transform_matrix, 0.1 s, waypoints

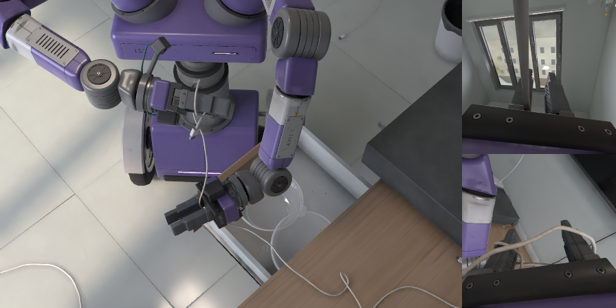R 510 123 507, 16 99 -5, 48 -4 87, 66. L 624 19 261, 52 -85 0, 82 50 27, 22. Camera 1111 191 1410, -49 -5 -87, -6 100 -3
right matrix: -0.860 0.483 0.163 0.510 0.165 -0.037 0.986 0.123 0.482 0.875 -0.048 0.507; gripper: 0.066
left matrix: 0.232 0.822 0.520 0.624 0.140 0.501 -0.854 0.019 -0.963 0.271 0.001 0.261; gripper: 0.022

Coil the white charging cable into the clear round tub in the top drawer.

right matrix: -0.983 -0.073 0.169 0.510 0.164 0.069 0.984 0.123 -0.083 0.995 -0.056 0.525
left matrix: 0.232 0.822 0.520 0.624 0.140 0.501 -0.854 0.019 -0.963 0.271 0.002 0.261
